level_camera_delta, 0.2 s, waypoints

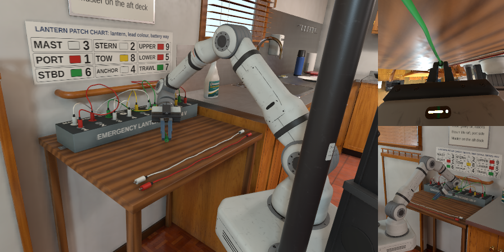R -63 352 863, 10 65 -75, 99 0 13, 13. Base. Camera 392, 2 33 94, 100 -6 0

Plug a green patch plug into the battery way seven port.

R510420540524489515493 B500500500
